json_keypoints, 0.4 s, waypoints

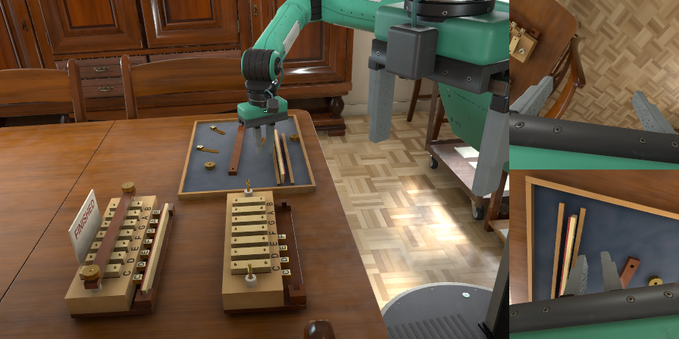R 523 -256 86, 1 0 -100, 97 26 1, 20. L 483 399 388, 0 0 -100, -33 94 0, 110. Base. Camera 685 733 576, -12 -87 -48, -98 17 -6
{"right": {"points": [522.2, -256.0, 206.2, 503.8, -260.9, 86.1, 542.2, -250.6, 86.4]}, "left": {"points": [483.5, 399.5, 508.0, 461.6, 460.2, 387.7, 505.0, 337.7, 388.3]}, "base": [0.0, 0.0, 0.000]}

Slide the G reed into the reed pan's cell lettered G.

{"right": {"points": [514.7, -372.3, 200.7, 495.7, -368.8, 80.7, 534.7, -376.6, 80.8]}, "left": {"points": [483.6, 399.1, 508.1, 461.7, 459.9, 387.8, 505.0, 337.3, 388.3]}, "base": [0.1, -0.2, 0.000]}
